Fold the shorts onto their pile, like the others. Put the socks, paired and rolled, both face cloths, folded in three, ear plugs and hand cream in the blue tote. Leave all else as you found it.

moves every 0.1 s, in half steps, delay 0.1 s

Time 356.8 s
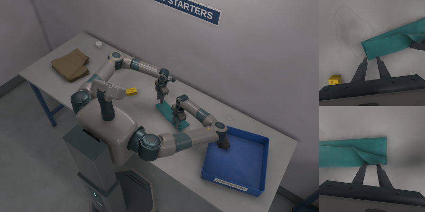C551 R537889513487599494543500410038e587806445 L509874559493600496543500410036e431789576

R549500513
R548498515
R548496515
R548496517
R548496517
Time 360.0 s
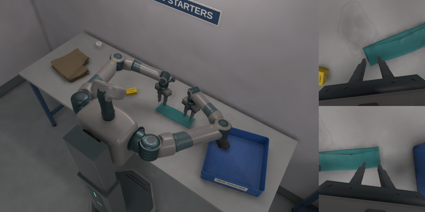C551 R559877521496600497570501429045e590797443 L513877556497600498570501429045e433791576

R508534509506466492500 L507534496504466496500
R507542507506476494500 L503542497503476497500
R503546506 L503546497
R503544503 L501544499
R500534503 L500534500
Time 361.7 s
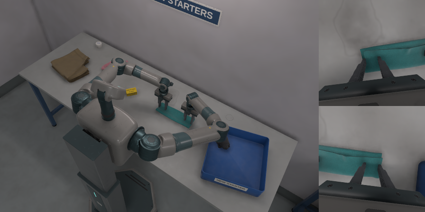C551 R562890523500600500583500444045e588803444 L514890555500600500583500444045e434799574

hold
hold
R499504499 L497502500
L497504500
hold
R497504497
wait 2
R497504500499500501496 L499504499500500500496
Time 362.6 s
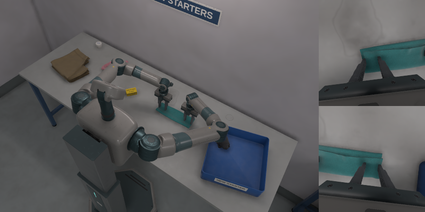C551 R562891523500600501583500444045e588803444 L514891555500600500583500444045e435800574

hold
R494506500500500500493 L500504497500500500495
R494506500 L501504496
R493506501499500499494 L501504496500500500494
R493504501 L503504494
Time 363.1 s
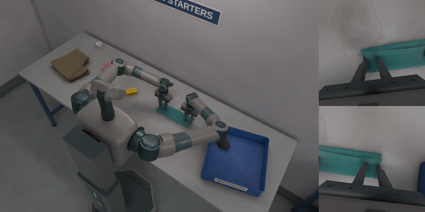C551 R561891524500600501583500444036e588804445 L515891555500600500583500444036e435800574

R493506501500500500495 L501506496500500500494
R493506501500500500500 L501506496
R493506501500500500494 L500506497501500501494
R493504501 L501504496
R493506501500500500494 L501506496500500503493
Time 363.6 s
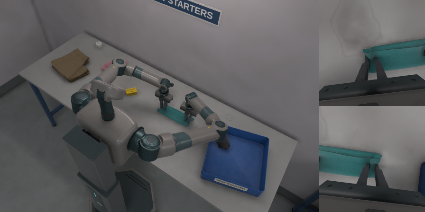C551 R560891524500600500583500444021e588804446 L516891554501600500583500444022e436800573

R491506503 L501506496
R491506503500500500493 L501506496500500500493
R491506503 L501506496
R491506503500500500496 L501506496500500500493
L503506494
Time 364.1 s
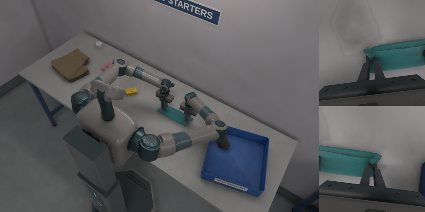C551 R560891525501600500583500444011e587804447 L517891554500600500583500444014e437800573

R491506503499500501495 L503506494500500500494
R490506501499500501495 L504506496499500499494
L504506496499500499494
R493506501500500500500
R494506500 L501506496
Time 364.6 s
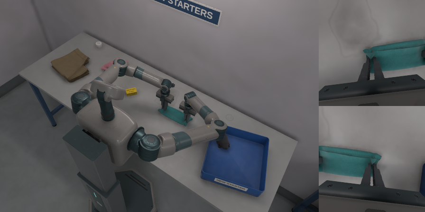C551 R559891525500600500582500443008e587804448 L517891554500600500583500444012e438800572

hold
R496504499
hold
R496506499
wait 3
R496500499 L497498497
R496492499 L497492497
R496482499 L497482497
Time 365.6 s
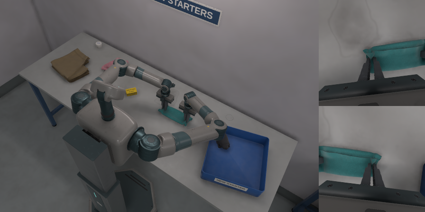C551 R558891526501600500582500443008e587804448 L518891553500600500583500444012e438800572

R497472497 L499474499500502500500
R497466497 L499466499
R499462499 L499462499
R499462499 L497462497
R497464500 L497464497
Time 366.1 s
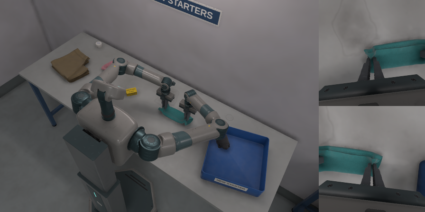C551 R558885526500600500582500443008e588802447 L518885553500600500582500443012e437798573

R499470499 L499470499
R499476499499500501500 L499476501
L497486500
R497492500
hold
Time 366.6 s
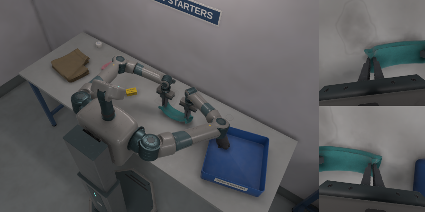C551 R558881525500600500582500443008e588799447 L518880553500600500582500443012e437795573

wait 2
L499498499
R497490497501498499500 L497490497
R499474496501496499500 L496474493500498500500
R496452493 L493452487500496500500
R494434489500494500500 L489434480500494500500e497462506
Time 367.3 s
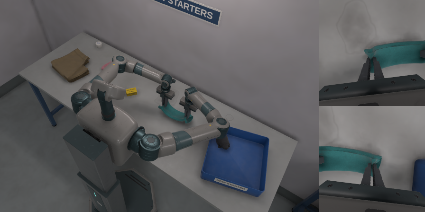C551 R558879525500600500583500444008e588798447 L518878553500600500583500444012e437794574

R490424482500492500500 L485424473500492500500e497458506
R489420477500488500500 L480420466499490501500e493452507
R486424472500486500500 L476424456497488500500
R482428467500486500500 L474428450499486501500
R479434462499486499500 L468434445499484501500
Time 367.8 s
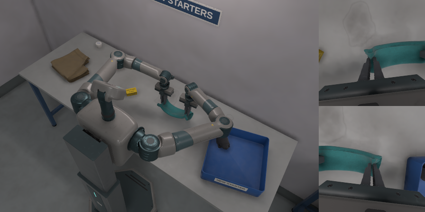C551 R556864522500600501587500450008e591791444 L515864546500600500586500449012e435785575

R476442459499486499500 L465442439500484500500
R473448456497484500500 L462448436500484500500
R472454452499486501500 L461454432500486500500
R469460449499486501500 L460460430499486501500
R468466447500486500500e509480475 L458464426499486501500
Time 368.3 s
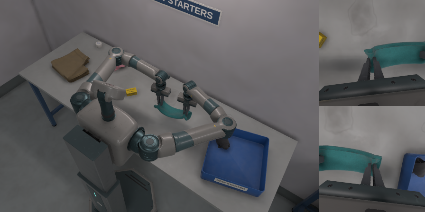C551 R552853513500600501591500459008e593785439 L508853534501600500591500458012e434779576

R471472453500488500500e507480479 L461472432499488501500
R475480460500490500500 L467480443499490501500
R482488473 L475488460
R490492484
hold
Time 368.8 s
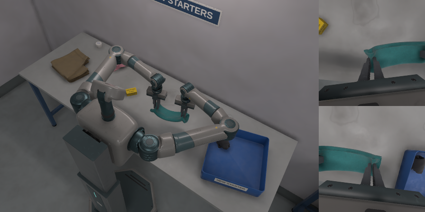C551 R547849505500600501594500465007e594782434 L501848522500600500594500465012e435776575

hold
R496498499
R496498499500498500500
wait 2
L499498499501498499500
B499496500
B498489500
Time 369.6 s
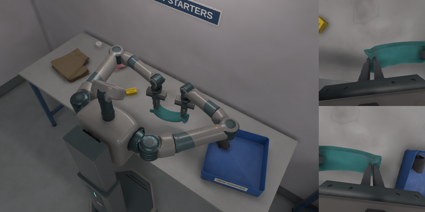C551 R547848505500600501594500465007e595781434 L501848522500600500594500465012e435775575

B497481500
B496473500
B495465500
L501500496 B494458500
B493452500
